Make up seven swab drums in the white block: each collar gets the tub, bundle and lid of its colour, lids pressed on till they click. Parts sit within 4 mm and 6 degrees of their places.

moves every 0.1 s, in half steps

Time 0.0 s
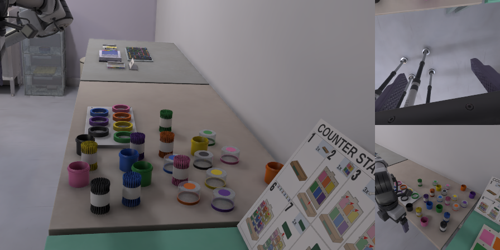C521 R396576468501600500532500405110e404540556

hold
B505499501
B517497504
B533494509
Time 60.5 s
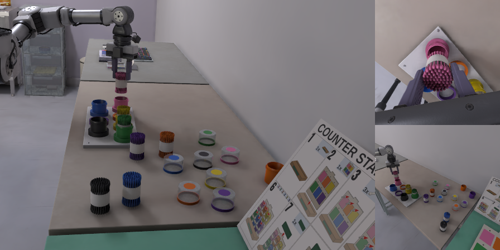C521 R446603620500600500595500468044e358558640

hold
hold
R500516500
R499536502
R499550502
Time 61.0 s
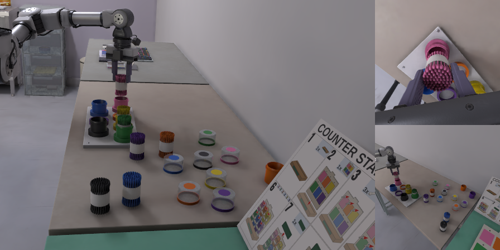C521 R446607620500600500595500468044e358560640

R500552500
R500556500
R500558500
R500542500
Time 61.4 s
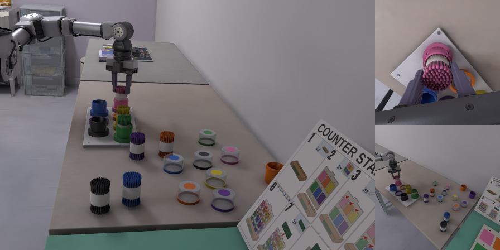C521 R446619621500600500595500468044e358565642

R500522500500500500515
hold
hold
hold
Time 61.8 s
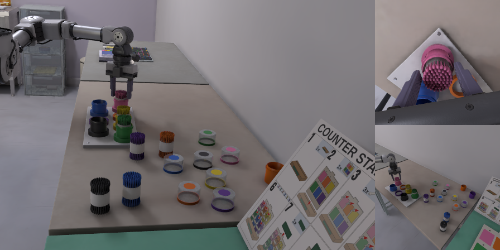C521 R446622621500600500595500468059e358567642

hold
hold
R502470494
R504442482
R511446448
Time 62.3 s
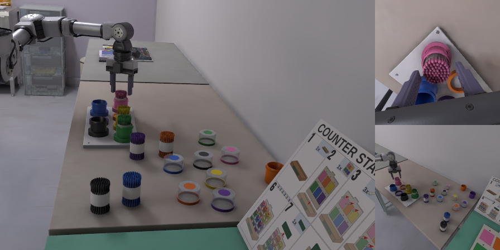C521 R446616619500600500595500469059e358564641

R517470413
R520486394
R520490390
R521492391
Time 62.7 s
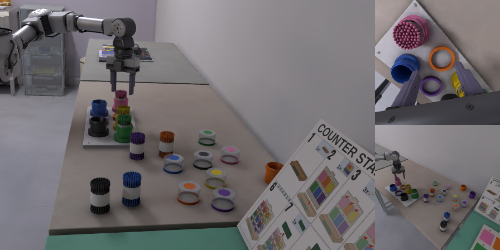C521 R450611599500600500595500468059e369559639

R522492389
R522494389
R521496391
R521498391
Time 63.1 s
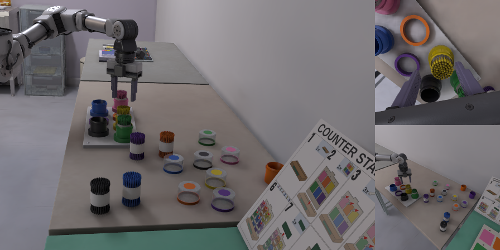C521 R454610576500600501595500469059e385555634

R521498391
R521498391
R521498391
R521498391e585502444
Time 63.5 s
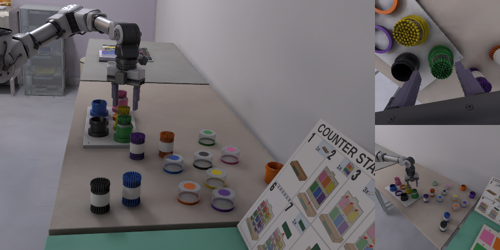C521 R459609553500600501595500469059e402551624

R521498391e586516440
R521500391e583514433
R521502391
R521502391
